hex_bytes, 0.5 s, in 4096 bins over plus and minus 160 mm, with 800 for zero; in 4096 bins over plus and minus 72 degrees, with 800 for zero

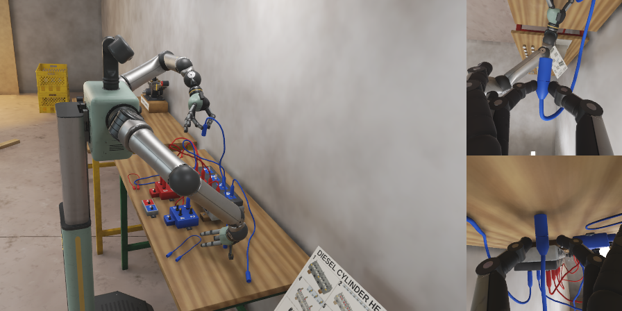R 55 980 1429, -16 68 72, -98 -1 -21, 34, tips 0 -27 145, 23 101 131, 0 25 147, -23 102 129. L -71 513 1546, 32 66 -68, 90 0 43, 11, tips 0 13 144, 23 -77 145, 0 -16 146, -23 -77 145. Base. Camera 1026, 3 38 92, 100 -9 0

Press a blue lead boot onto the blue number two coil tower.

800800800800800800DA28008657FC800800800800787800800800800800800800800800800FFD800800800800800800800800800800800800800800800
